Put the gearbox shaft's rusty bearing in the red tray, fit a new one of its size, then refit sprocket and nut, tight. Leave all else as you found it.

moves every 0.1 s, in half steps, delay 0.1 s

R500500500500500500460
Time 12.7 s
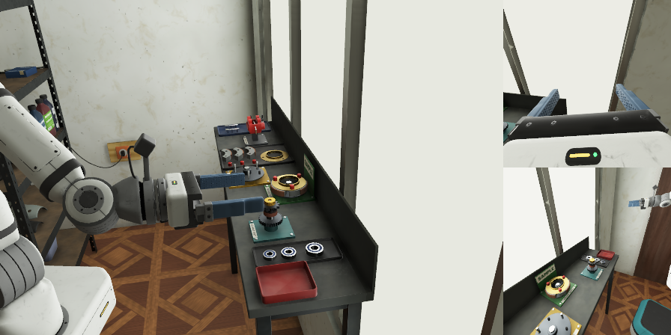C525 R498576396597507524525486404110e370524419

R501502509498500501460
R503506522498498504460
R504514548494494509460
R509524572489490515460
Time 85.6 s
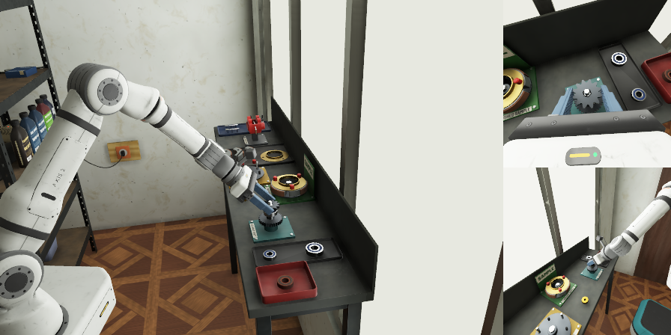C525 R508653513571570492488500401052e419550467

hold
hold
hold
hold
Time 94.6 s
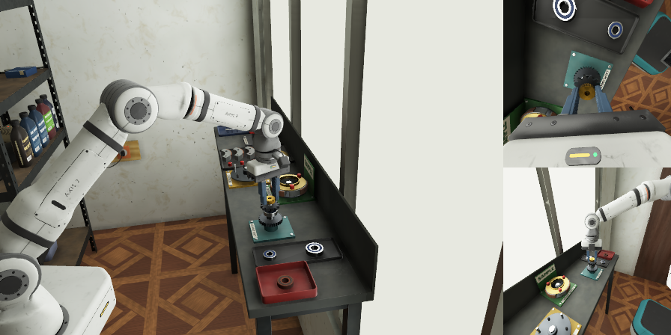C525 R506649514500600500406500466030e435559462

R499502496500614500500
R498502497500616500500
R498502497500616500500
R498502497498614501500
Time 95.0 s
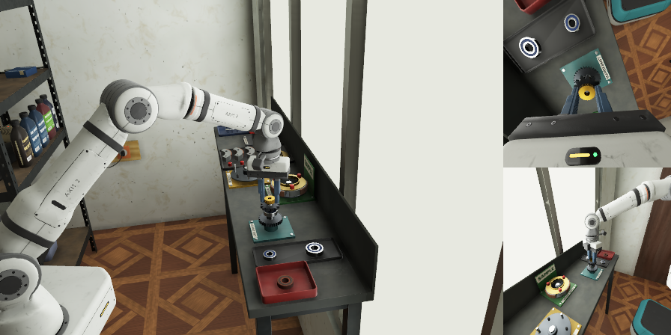C525 R506649514500600500409500542030e435559462

R497502495498614501500
R497502495500614500500
R498502497500614500500
R496502498499614503500
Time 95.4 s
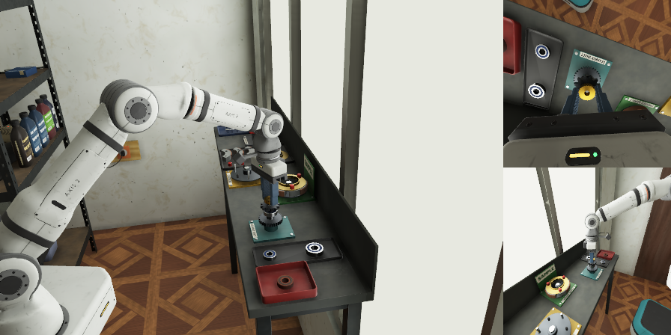C525 R506649513501600500465500594030e435559462

R496502498499614503500
R496502498501614502500
R496502498500614500500
R496502498501614502500
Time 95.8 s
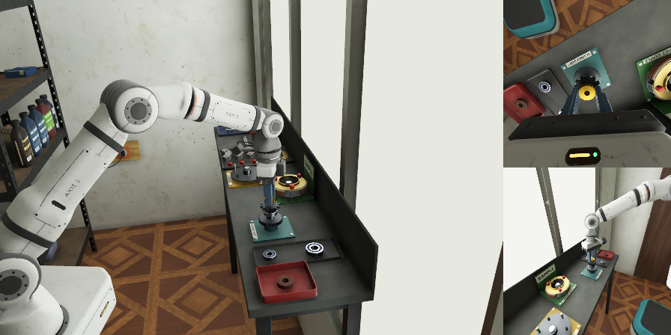C525 R506649513500600500532500595030e435559462

R496502498501614502500
R496502498500614500500
R497502499500614500500
R497502499500614500500
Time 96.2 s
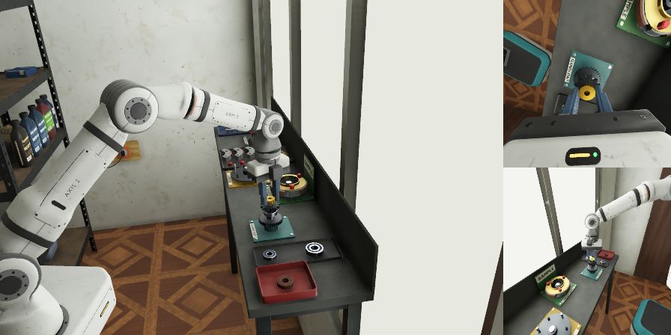C525 R506649513500600500593500536030e435559462

R497502499500614500500
R497502499500614500500
R497502499500614500500
R499502498500606500500
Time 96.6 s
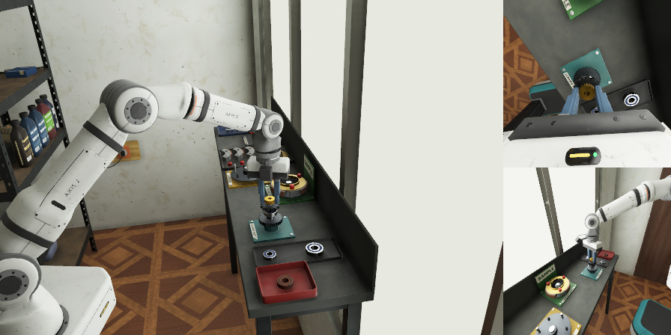C525 R506649513500600500591500459030e435559462

R499502498500570500500
R499502498500530500500
hold
hold
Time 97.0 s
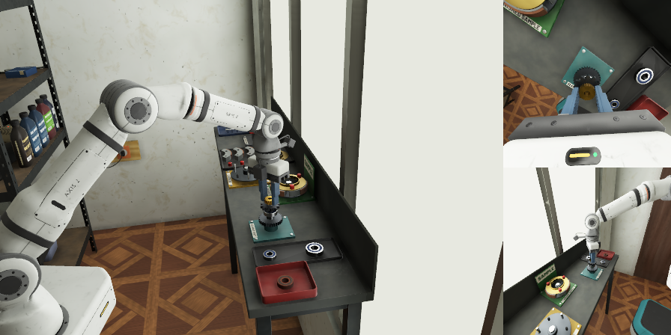C525 R506649513500600500574500433030e435559462

R499502498500500500511
R499502498500492500500
R499502498500452500500
R499502498500408500500
R500498500500384500500
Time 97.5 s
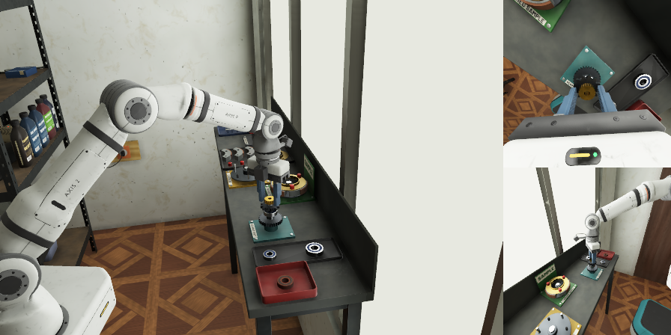C525 R506649513500600500586500449041e435559462

R500498500500378500500
R500498500500378500500
R500500500500378500500
R500500500500378500500
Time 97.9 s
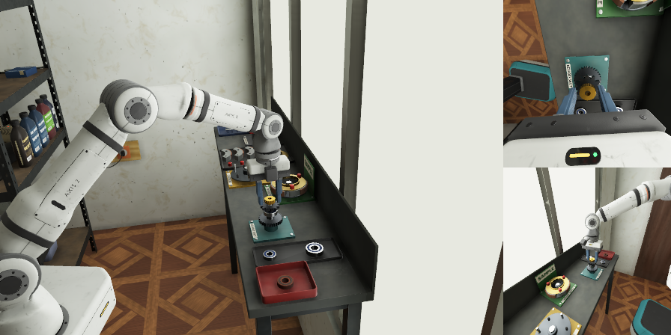C525 R506649513500600500592500539041e435559462

R500500500500378500500
R500500500500380500500
R500498500500380500500
R500498500500378500500
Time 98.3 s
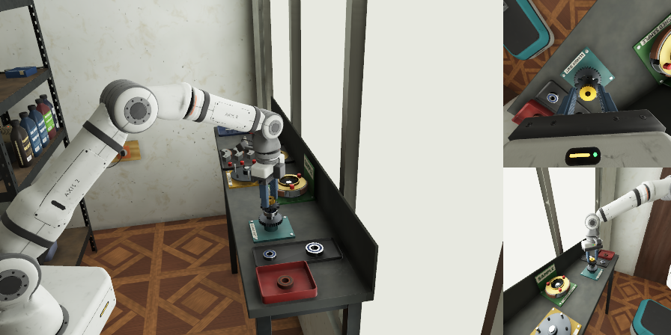C525 R506649513500600500533500594041e435559462

R500498500500378500500
R500500500500378500500
R500500500500378500500
R500500500500378500500
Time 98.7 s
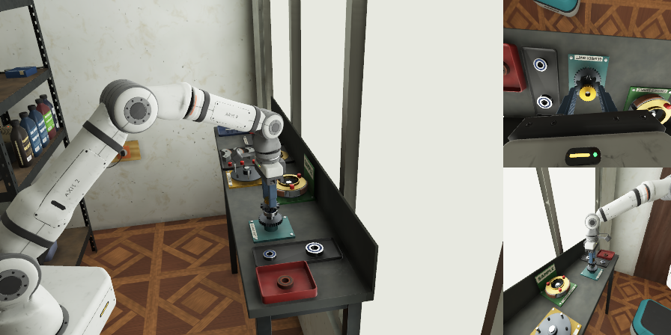C525 R506649513500600500451500587041e435559462

R500500500500380500500
R500500500500380500500
R500500500500378500500
R500498500499378498500
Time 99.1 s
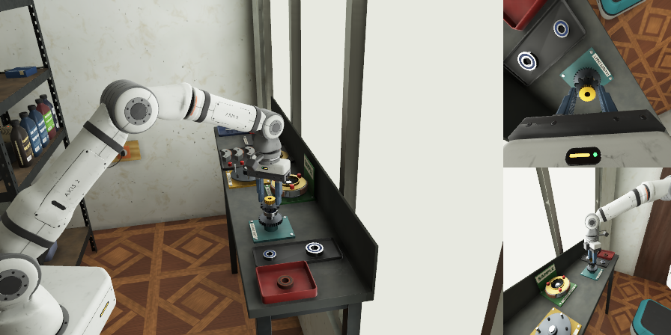C525 R506649513500600501403500523041e435559462

R500498500499378498500
R500498500500378500500
R500500500500378500500
R500500500500380500500
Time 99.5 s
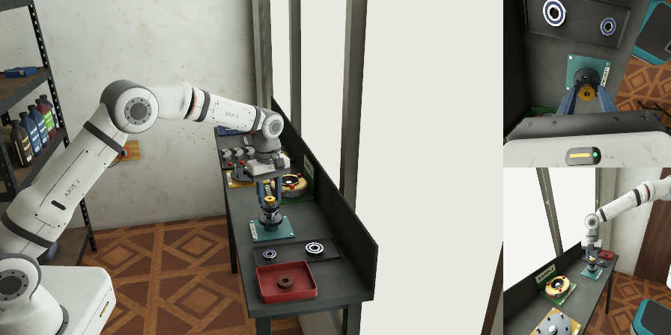C525 R506649513500600500413500452041e435559462

R500500500500380500500
R500500500500378500500
R500500500500378500500
R500498500500378500500
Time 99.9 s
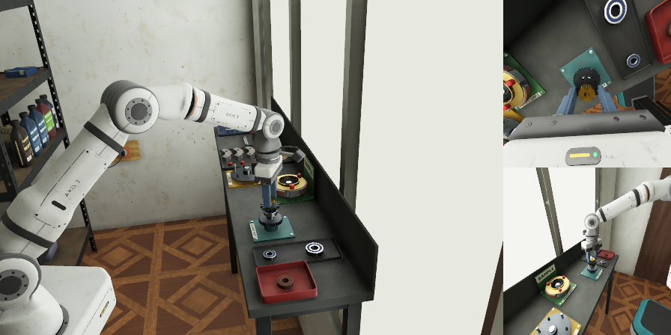C525 R506649513500600500488500401041e435559462

R500498500500386500460
R500500500500426500500
hold
hold
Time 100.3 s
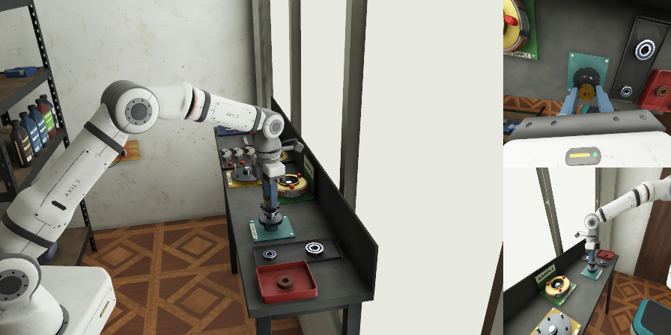C525 R506649513500600500540500408031e435559462

R501500497500508500500
R501500497500548500500
R499500498500590500500
R499500498500618500500
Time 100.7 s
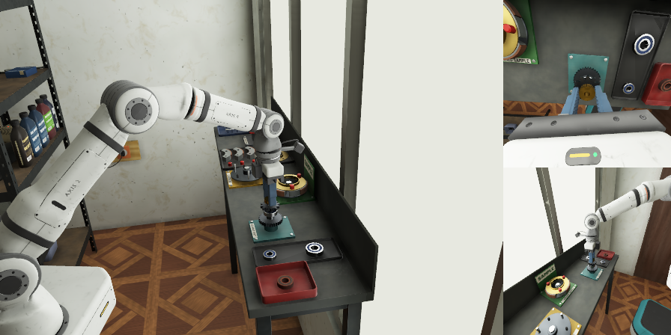C525 R506649513500600500512500401030e435559462

R499500498500622500500
R499500498500622500500
R499500498500622500500
R499500498500622500500
